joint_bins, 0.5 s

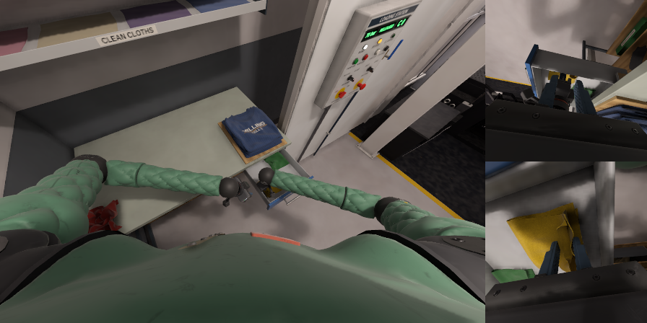R joints 25 38 -73 105 26 -81 36, 522 -152 721, 12 -13 -98, -50 85 -17, 24. L joints 48 38 -103 123 18 -56 44, 444 -30 856, 26 -42 -87, 85 53 0, 30. Torso joints 921. Base. Head 0 58. Camera 130 -1 1665, 52 0 -85, 0 -100 0

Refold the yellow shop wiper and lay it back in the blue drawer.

127 129 132 127 141 136 122 57 128 128 128 128 128 128 128 70 128 128 128 128 128 128
